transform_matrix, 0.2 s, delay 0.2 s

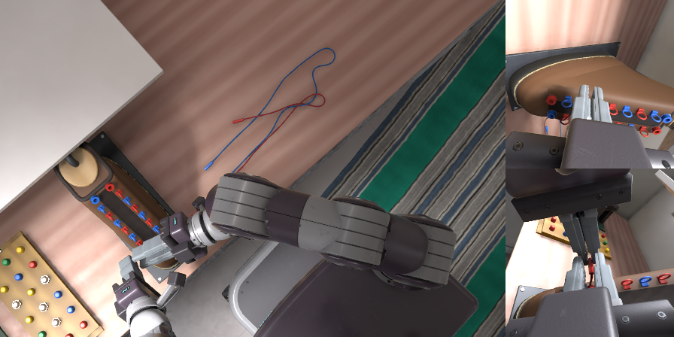R 397 163 1001, 37 88 -29, 70 -7 71, 16. L 405 194 995, 68 -19 -71, 71 -6 70, 6. Base. Camera 258 -5 2266, 8 -9 -99, -73 -69 0
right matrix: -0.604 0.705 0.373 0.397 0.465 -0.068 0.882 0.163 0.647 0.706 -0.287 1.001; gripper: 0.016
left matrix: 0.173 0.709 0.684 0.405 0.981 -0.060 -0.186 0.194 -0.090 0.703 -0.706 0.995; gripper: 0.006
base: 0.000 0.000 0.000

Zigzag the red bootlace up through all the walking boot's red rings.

right matrix: -0.604 0.704 0.373 0.397 0.466 -0.068 0.882 0.163 0.646 0.707 -0.287 1.001; gripper: 0.000
left matrix: 0.174 0.709 0.684 0.405 0.981 -0.061 -0.186 0.194 -0.090 0.703 -0.706 0.995; gripper: 0.000
